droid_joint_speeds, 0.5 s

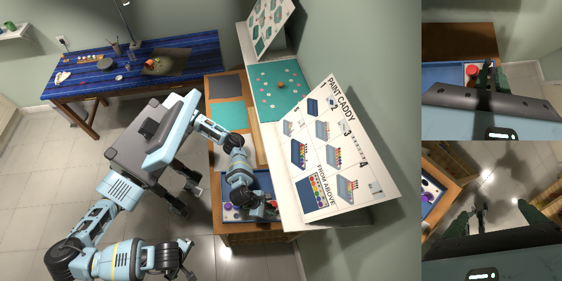R joints 7 131 37 105 126 -84 35, 469 -334 234, 0 0 -100, 0 -100 0, 110. L joints 110 1 -66 71 24 -96 68, 703 20 125, 67 21 -71, 26 -97 -4, 17. Torso joints 305. Base. Camera 672 -261 1127, -35 41 -84, 87 48 -12

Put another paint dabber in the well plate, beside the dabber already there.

[0.00, 0.00, 0.00, 0.00, 0.00, 0.00, 0.00, 0.00, -0.02, 0.01, 0.00, 0.01, 0.00, 0.02, 0.01, 0.89, 0.000, 0.000, 0.000, 0.000]
